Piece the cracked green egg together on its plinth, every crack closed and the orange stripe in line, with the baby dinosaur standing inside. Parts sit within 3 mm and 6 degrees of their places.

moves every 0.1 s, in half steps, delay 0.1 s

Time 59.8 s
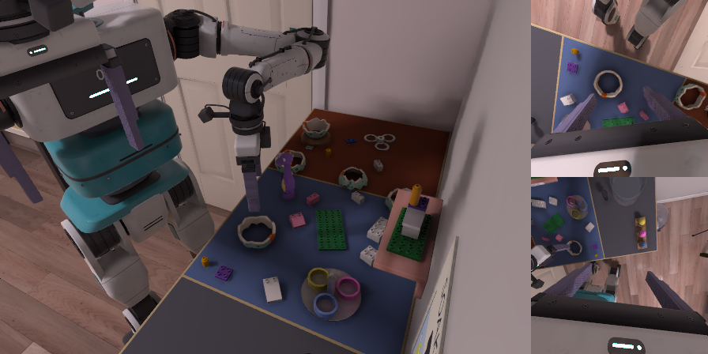C539 R434569340500600500430500428128e361516326 L479645403500600501502499600111e517584467

L493560465
L495540479498502500500
L499520490
hold
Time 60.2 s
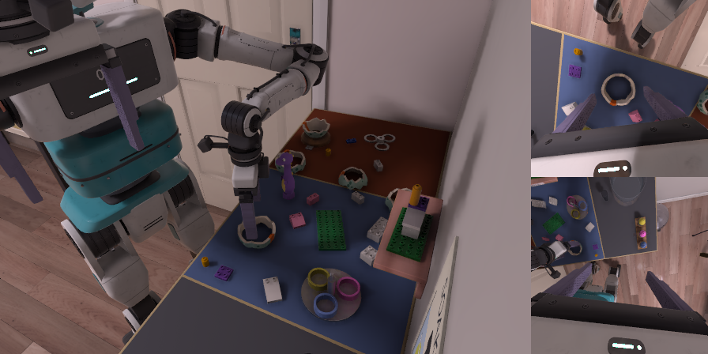C539 R434569340500600500430500428128e361516326 L478654398500600501504499600111e515589463

hold
hold
hold
L504524497
L506546497498502498500
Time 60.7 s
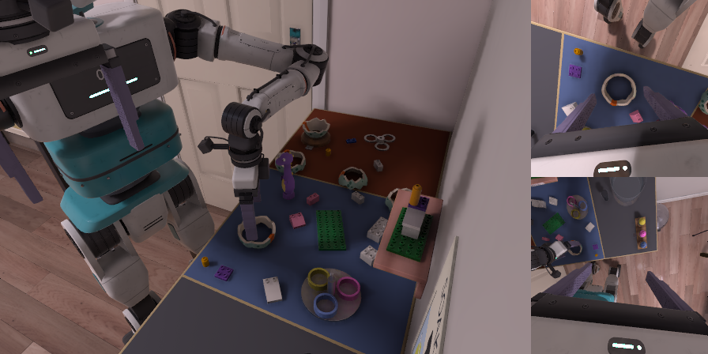C539 R433569340500600500430500428128e361516326 L478655397500600500504500600111e515590463

L504550497
L502542500500500500500
L498530500e498506498
L500518500
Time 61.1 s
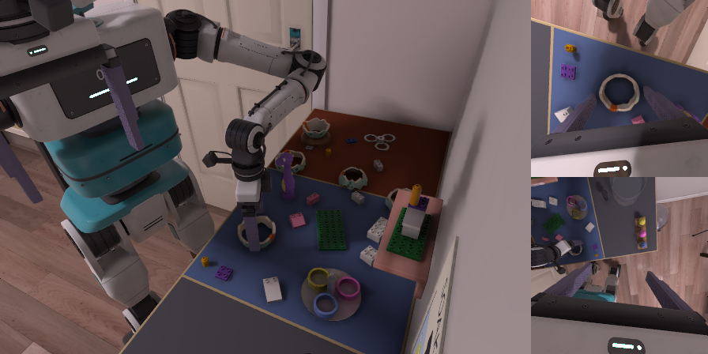C539 R434569340500600500430500428128e361516326 L478665397500600500505500600111e514593463

L500508500
hold
hold
L500500500500500500479
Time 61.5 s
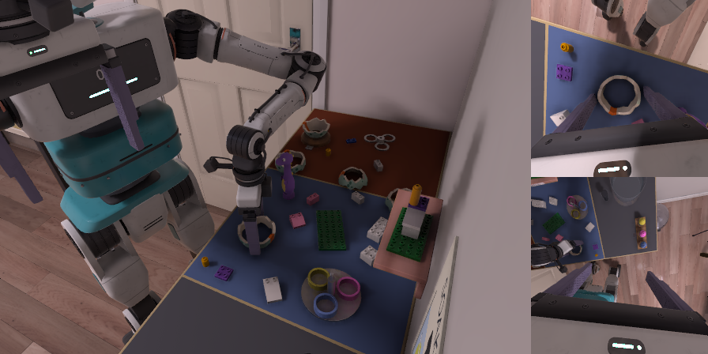C539 R433569340500600500430500428128e361516326 L478667397500600500505500600111e514593463

hold
hold
hold
hold
hold
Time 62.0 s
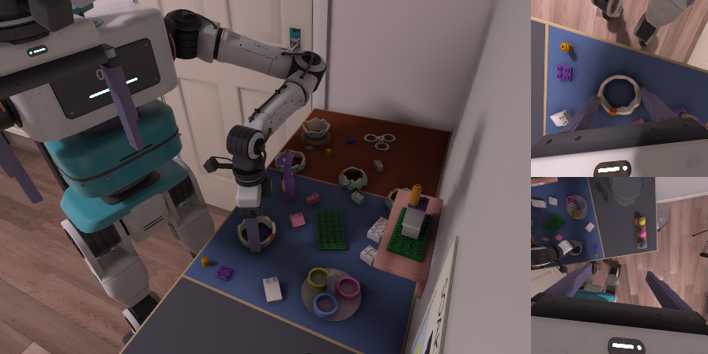C539 R434569340500600500430500428128e361516326 L478667397500600500505500600092e514594463

L500496500
L504478501500500500497
L509456503500496500500
L516432510500478500500
L523412517500458500500
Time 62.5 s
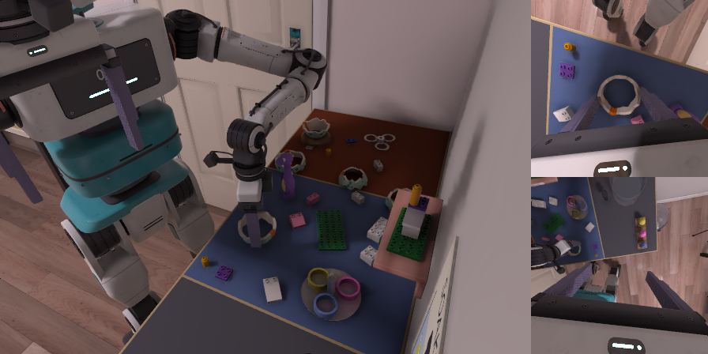C539 R434569340500600500430500428128e361516326 L480660398500600500501500600092e515590465

L530406524500446500500
L532406528500440500500
L535410533502436500500
L536418541502436502500
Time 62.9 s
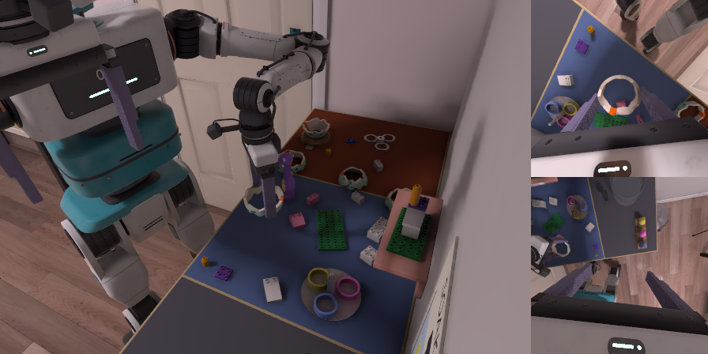C539 R434569340500600500430500428128e361516326 L486639404501600499460501591092e517581473

L540430549500436502500
L541440559500436500500
L540454567502436500500e491468576
L541470571502436500500e484472581
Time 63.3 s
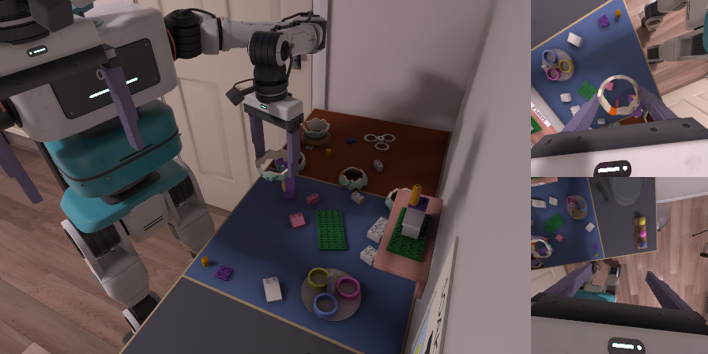C539 R434569340500600500430500428128e361516326 L495624416500600499421501561092e516573488

L539484575502434500500
L538494579500434500500
L536504582500436502500
L534512580500436502500
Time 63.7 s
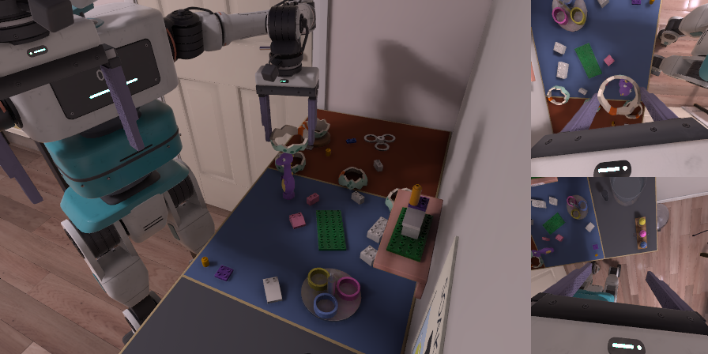C539 R434569340500600500430500428128e361516326 L503621433500600499401501514092e508570509

L532518578502436500500
L532522578502436500500
L530524578500436500500
L528528581500436500500
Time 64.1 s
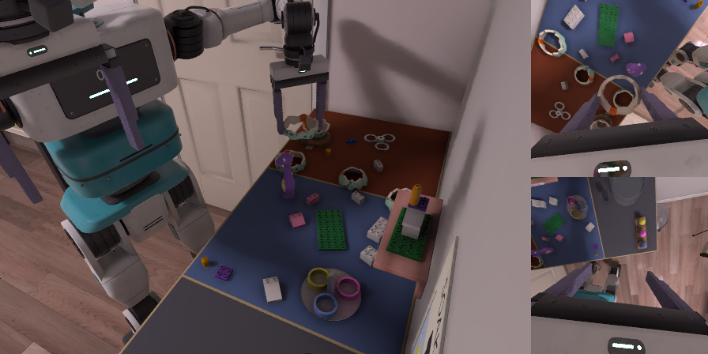C539 R434569340500600500430500428128e361516326 L510625451500600499407500464092e494565527

L526532581502436500500
L526534581502436500500
L525536583500438500500e437478540
L523538586500436500500e439482535
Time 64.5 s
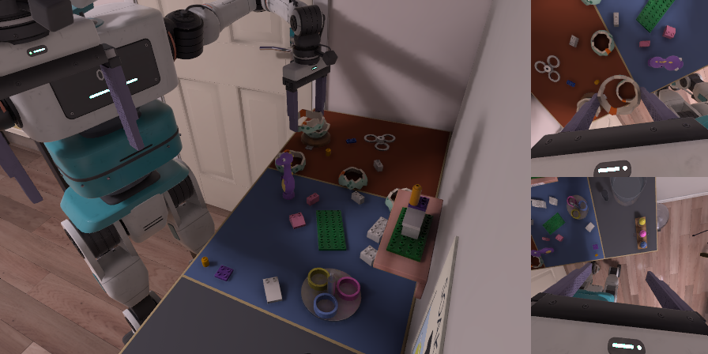C539 R434569340500600500430500428128e361516326 L516633469500600500435500424092e480560537

L523540588500436500500e444480529
L524540592502438500500e453484521
L523540588502442500500
R500500500 L524536579500450500500
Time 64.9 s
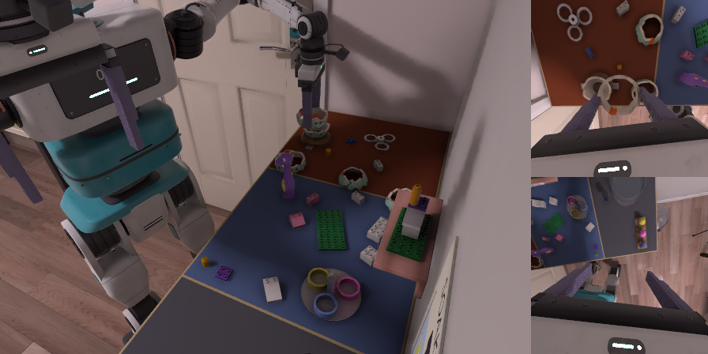C539 R434569340500600500430500428128e361516326 L521642489500600500479500402092e469556542

L519528560500464500500
L514518538502476498500
L507508519502488498500
hold
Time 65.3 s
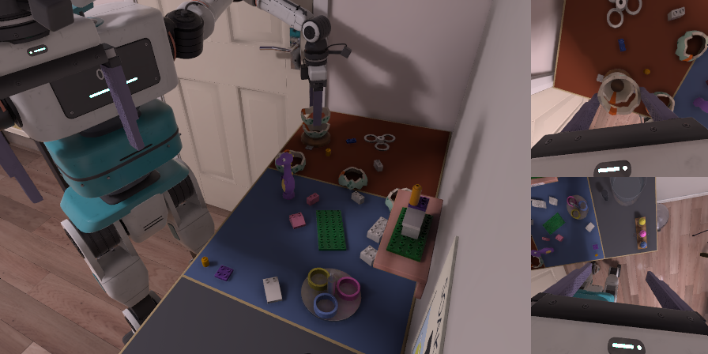C539 R434569341500600500430500428128e361516326 L524647501500600499504499400092e467555543

hold
hold
hold
hold
L502516498
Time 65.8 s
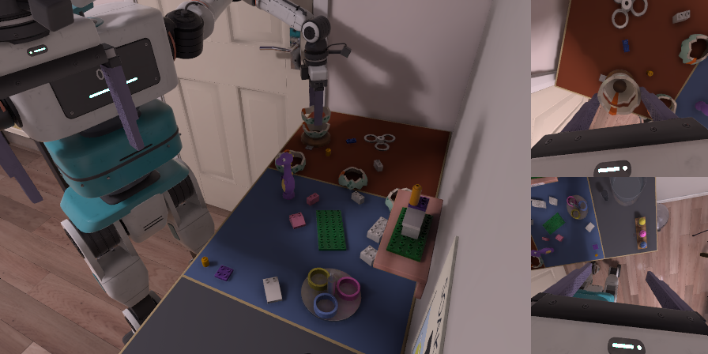C539 R434569340500600500430500428128e361516326 L524647501501600500505500400092e466555543

L502530498500500502500
L502530498
L502524500
L500516500
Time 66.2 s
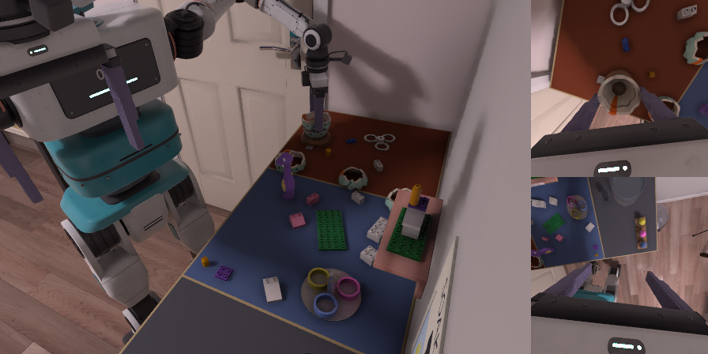C539 R434569340500600500430500428128e361516326 L525654501499600500505500400092e470556542

L500508500
hold
L500500500
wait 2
L500500500500502500519
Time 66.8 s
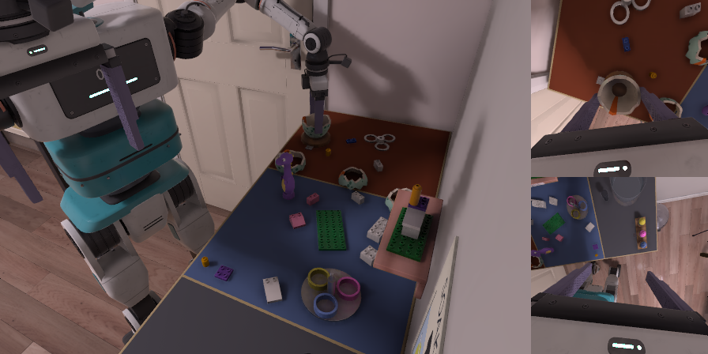C539 R434569340500600500430500428128e361516326 L525655501500600500505500400092e470556542

hold
L500500498500500500500
hold
hold
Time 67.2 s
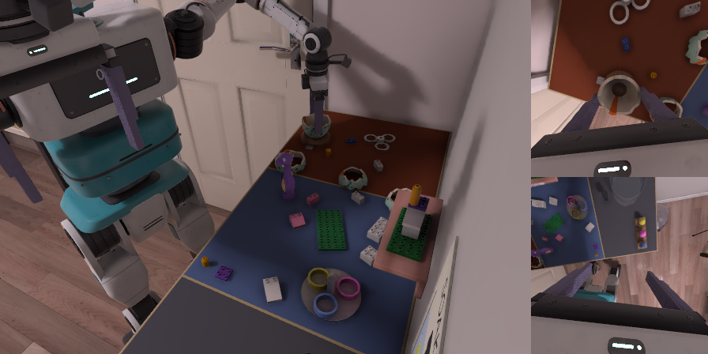C539 R434569340500600500430500428128e361516326 L525655501500600500504500400107e470556542

hold
L498490498
L495470493e487502506
L485454478500504500500
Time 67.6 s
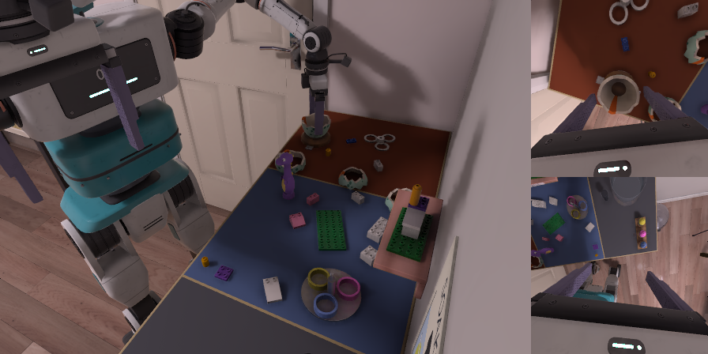C539 R434569340500600500430500428128e361516326 L524652500500600500504500400111e469556542

L470444460500514500500
L457450442500522502500
L449468427500528502500
L444492421500532500500e525510490
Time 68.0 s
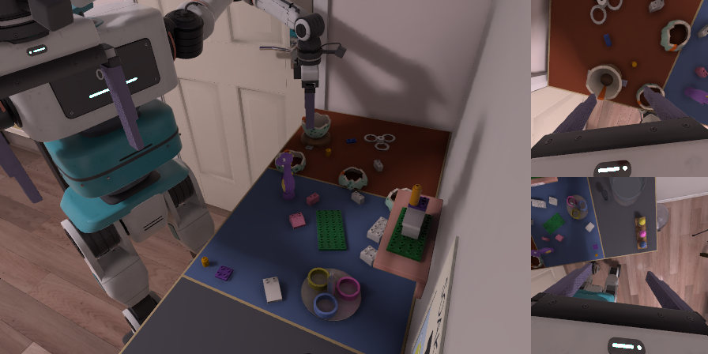C539 R433569340500600500430500428128e361516326 L517642490500600500492500400111e467555543

L444514421500532500500e535514489
L449534429498530500500e545516479
L459552439498528502500
L469552456498522502500
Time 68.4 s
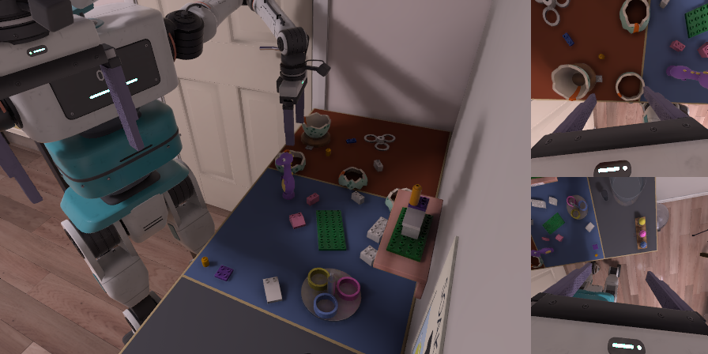C539 R433569340500600500430500428128e361516326 L506647473500600501468501405111e475557540

L482542472498514500500
L490526485498508500500
L495510495500502500500
hold
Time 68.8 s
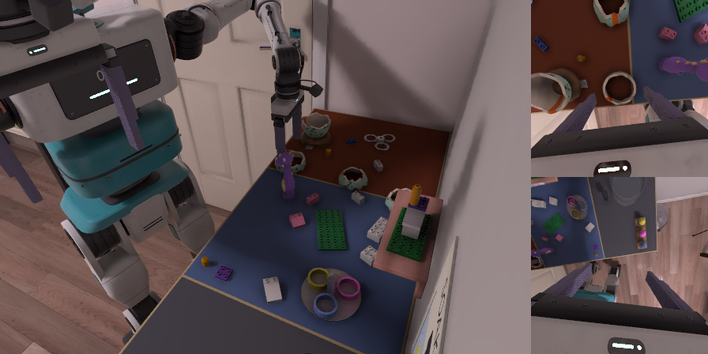C539 R434569340500600500430500428128e361516326 L502655468500600500459500409111e483560535

hold
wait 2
L502520502
L502542502
L500546502
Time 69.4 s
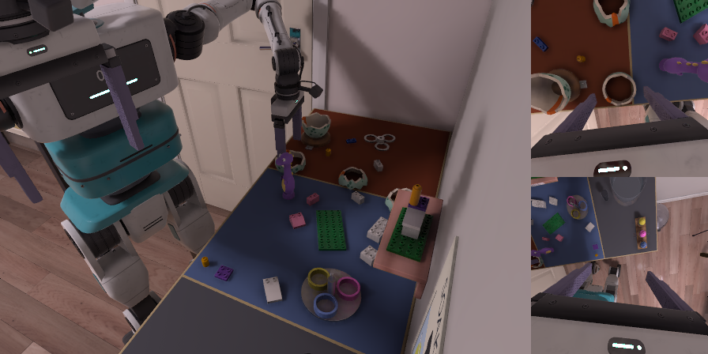C539 R433569340500600500430500428128e361516326 L502658468500600500459500409111e485561534

L500540500
L500530500
L500520500
hold
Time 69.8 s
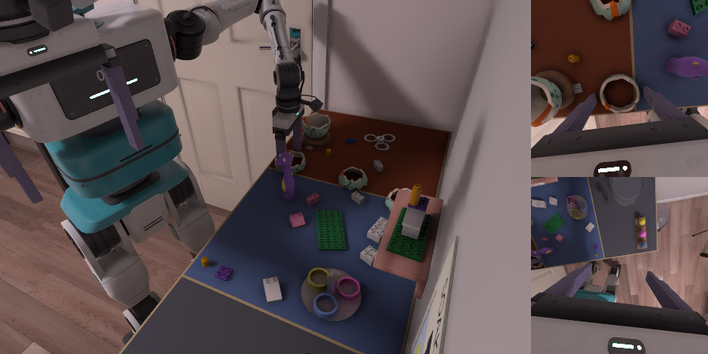C539 R434569340500600500430500428128e361516326 L502666468500600500459500409111e488563532

hold
hold
hold
L500500500500500500480
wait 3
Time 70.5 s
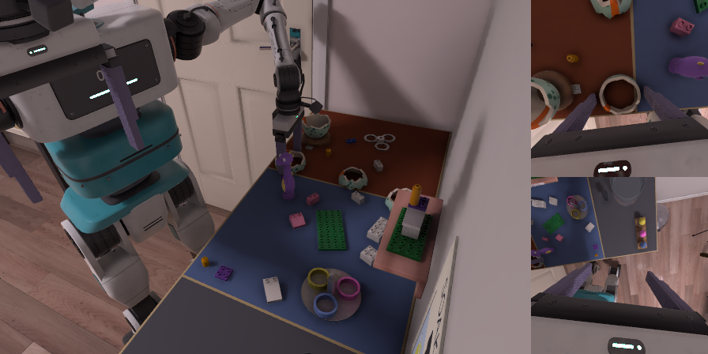C539 R434569340500600500430500428128e361516326 L502666468500600500459500409111e488563532

hold
hold
L502496500
L506478499
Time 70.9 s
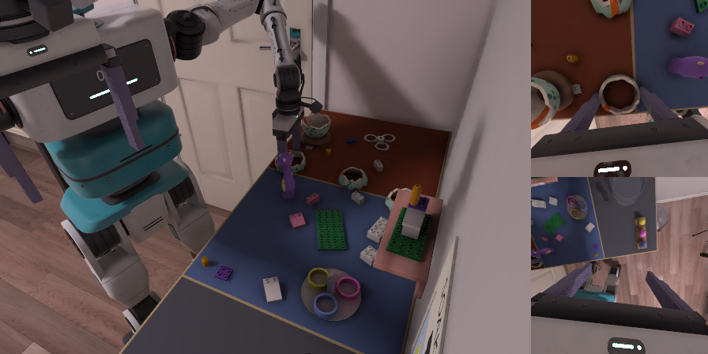C539 R434569340500600500430500428128e361516326 L502666468500600500459500409093e488563532

L514458498500498500500
L529442502500486500500
L541432504500472500500
L544434510500466500500
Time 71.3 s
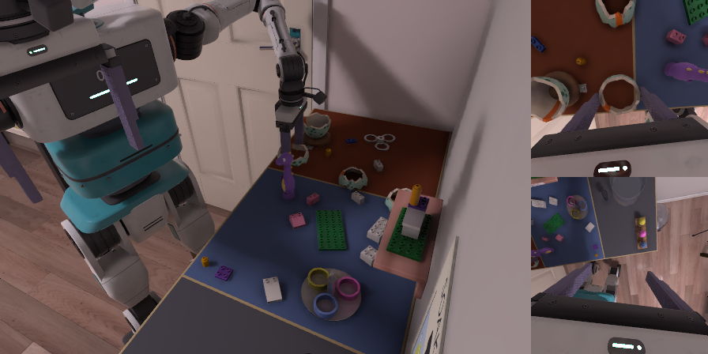C539 R433569340500600500430500428128e361516326 L507656468500600500467500406093e484560535

L543442516500464500500e482502515
L539450529500462500500
L532458540500462500500
L524470553500464500500
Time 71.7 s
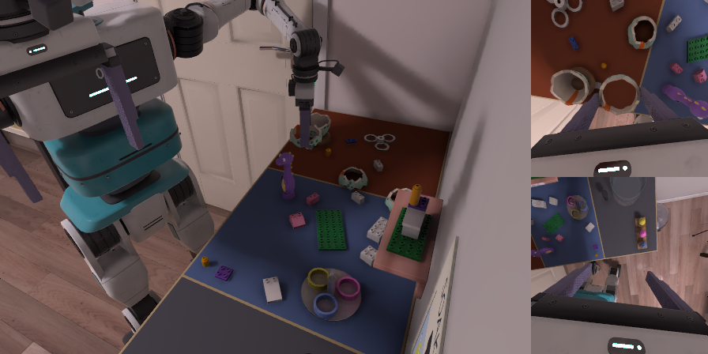C539 R434569341500600500430500428128e361515326 L515644472500600500491500400093e481560537

L519478562500464500500
L516488566500464500500
L516498568502464498500
L519506570502464500500
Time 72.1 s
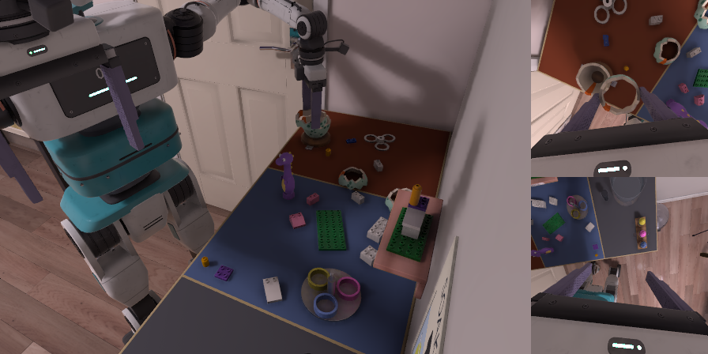C539 R433569340500600500430500428128e361516326 L520639485500600499519499402093e471557541

L522512565500468500500
L522514549500476500500
L517510534502484500500e494506503
L511504517
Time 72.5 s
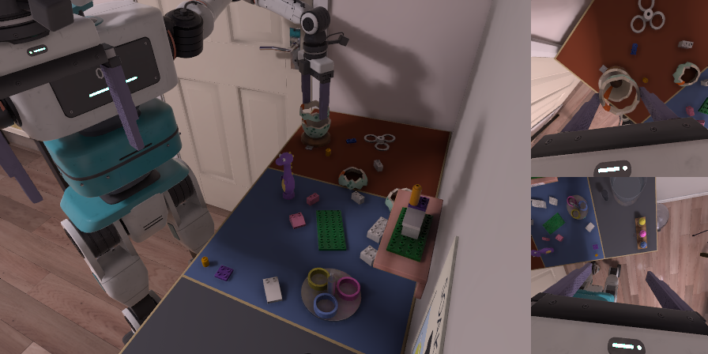C539 R434569341500600500430500428128e361516326 L524642500500600499544499410093e465556543

hold
hold
hold
hold
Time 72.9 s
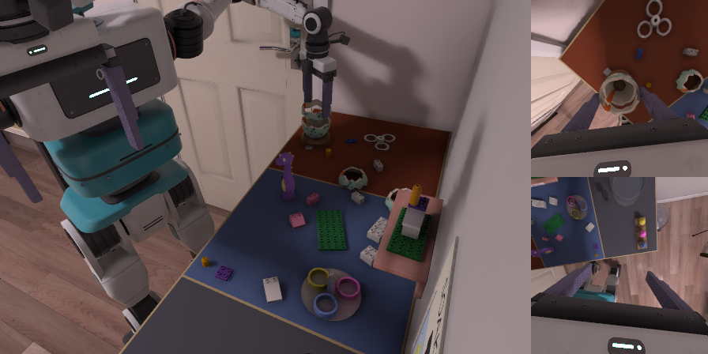C539 R434569340500600500430500428128e361516326 L525642501500600500545500411093e465556543

L500518500
L500534500500498500500
L500532500
L500522500
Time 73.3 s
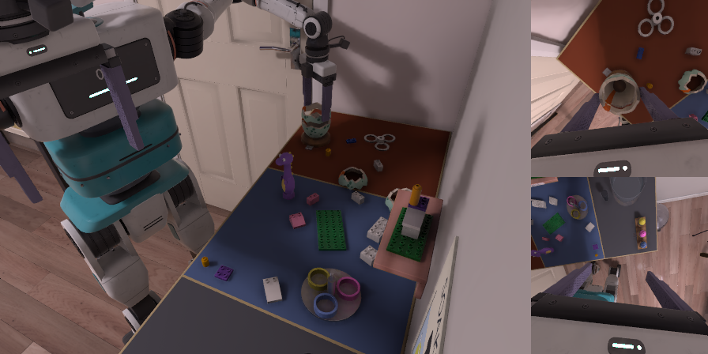C539 R434569340500600500430500428128e361516326 L525647501500600500546500411093e467556543

L500514500
L500508500
L500504500
hold
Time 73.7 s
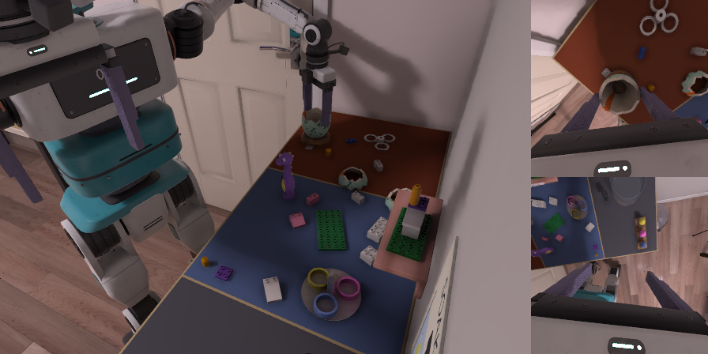C539 R434569340500600500430500428128e361516326 L525649501500600500546500411093e468556543

hold
L500500500500500500518
hold
hold
hold
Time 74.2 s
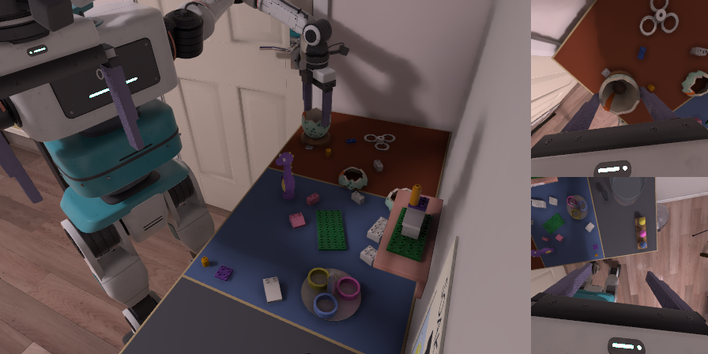C539 R434569340500600500430500428128e361516326 L525649501500600500546500411093e468556543

hold
hold
L501490496
L506474489
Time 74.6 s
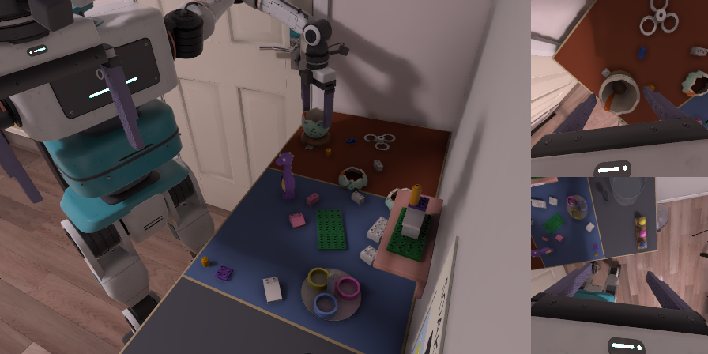C539 R434569340500600500430500428128e361516326 L525649501500600500546500411111e468556543

L517458475500504500500
L529448453500514500500
L539450436500524500500
L545462424500530500500
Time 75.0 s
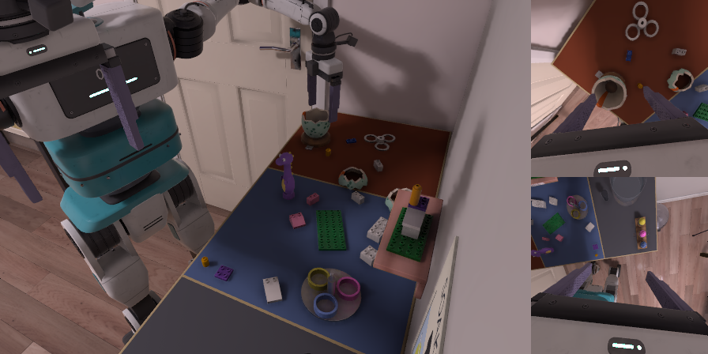C539 R433569341500600500430500428128e361516326 L530639493500600500539500408111e471557541

L548478418500532500500
L548492416500532500500
L548502416500534500500
L546510418500534498500
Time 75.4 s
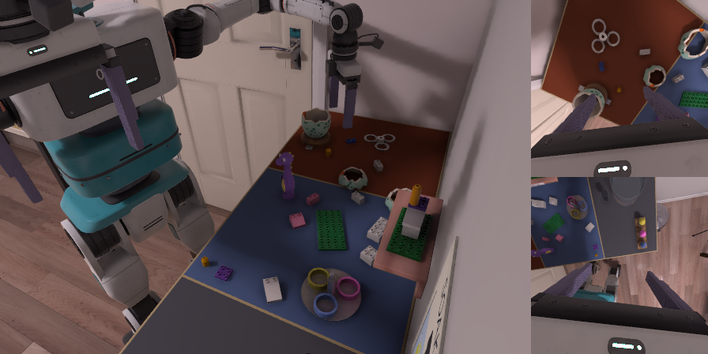C539 R434569340500600500430500428128e361516326 L542635473500600500511500401111e492564529

L544516419500534498500
L545520421500534498500
L545522421500534498500
L543526421500534500500e546522426
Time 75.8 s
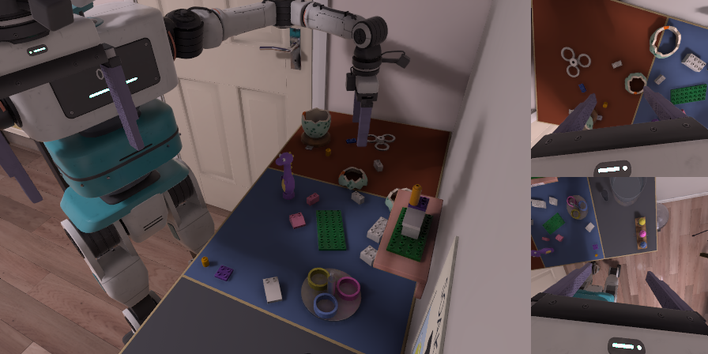C539 R434569340500600500430500428128e361516326 L552640455500600500485500401111e505571513

L543528421500534498500
L545528421498534498500
L545532421500534498500
L544534417500534498500
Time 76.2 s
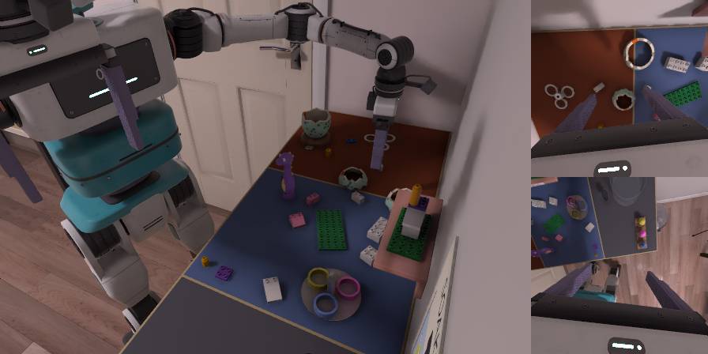C539 R434569341500600500430500428128e361516326 L562646437499600500459500409111e514576494

L544532419500530498500
L543530425500526498500
L535526438500522498500
L524518456500516498500
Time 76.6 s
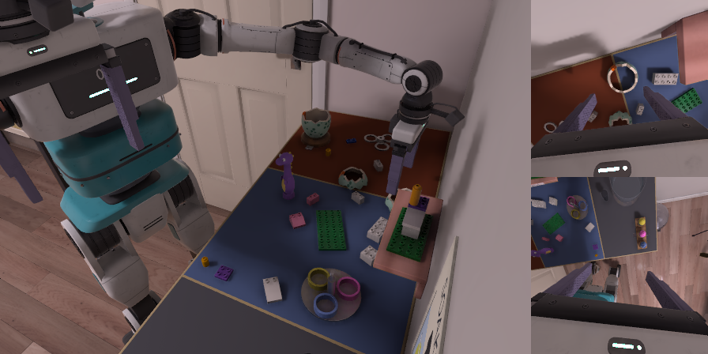C539 R434569340500600500430500428128e361516326 L571652422499600500442500418111e517580477

L517508477499508496500
L509502491
hold
hold
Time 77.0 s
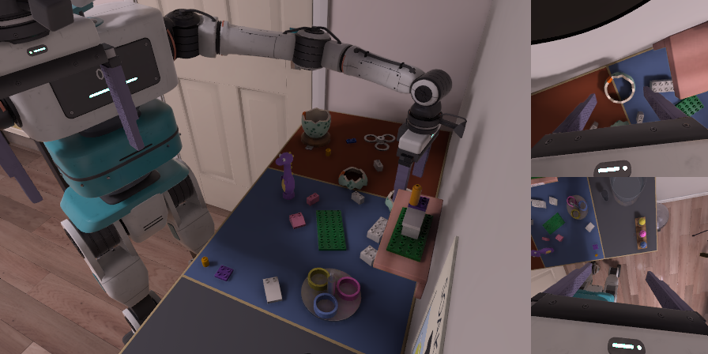C539 R434569341500600500430500428128e361516326 L574654418500600500438500422111e517581467

hold
hold
L498526502498500502497
L498552502
L500554500
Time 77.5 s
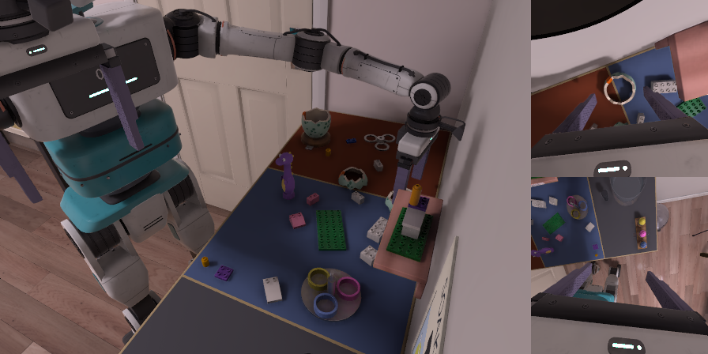C539 R433569340500600500430500428128e361516326 L573660418499600499438499422111e517583467

L500544498
L500530498
L500518500
L500510500
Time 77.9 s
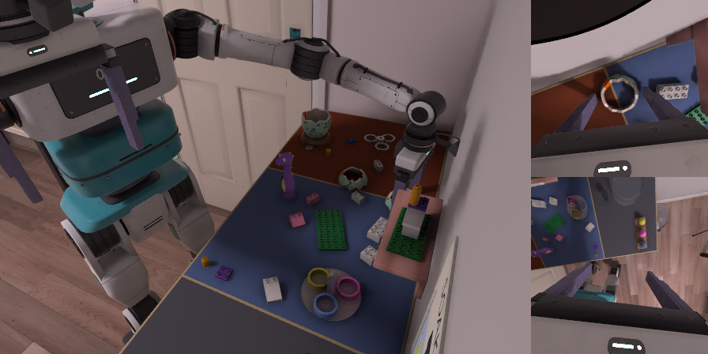C539 R434569340500600500430500428128e361516326 L573667418499600499438499422108e516586464

hold
hold
hold
L500500500500500500479
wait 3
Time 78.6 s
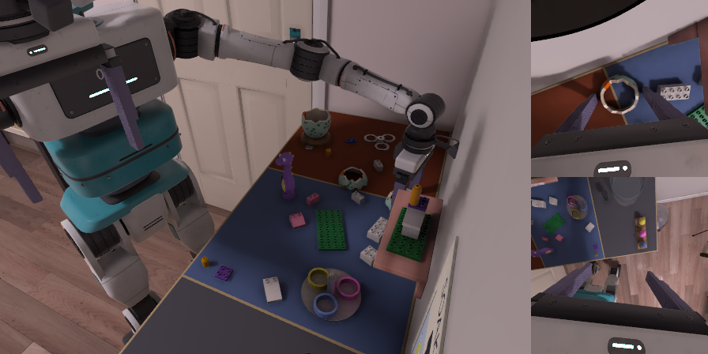C539 R434569340500600500430500428128e361516326 L573667418500600499438499422108e516587464

hold
hold
L499488504e504488512
L495470509500500500497e508480525
